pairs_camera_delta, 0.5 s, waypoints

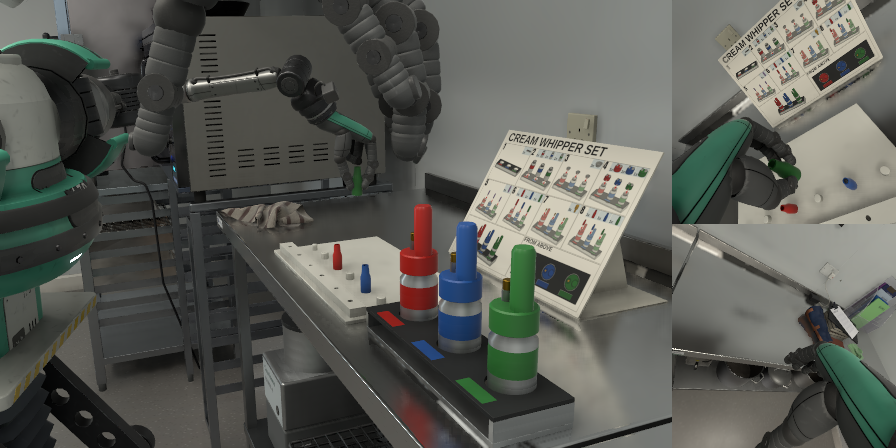R -27 -43 285, 3 97 24, 99 1 -14, 96, tips 15 -12 123, 21 106 124, 4 106 125, -13 107 122, -28 104 102. L 37 -77 1179, 4 97 25, -90 14 -41, 10, tips 15 -35 124, 24 -60 125, 5 -60 125, -10 -43 56, -22 -42 51. Base. Camera 426, -3 -97 -25

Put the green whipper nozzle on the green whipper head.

L: position x=+44 y=+1 z=-122 rotation rx=-0.2 ry=+0.3 rz=+0.6 grip=-10 thumb thumb_x=+3 thumb_y=-26 thumb_z=-11 index index_x=-3 index_y=+14 index_z=-5 middle middle_x=+0 middle_y=+14 middle_z=-7 ring ring_x=-1 ring_y=-1 ring_z=+0 little little_x=+1 little_y=+1 little_z=+1 | base forward=+0 left=+0 turn_left=+0.0
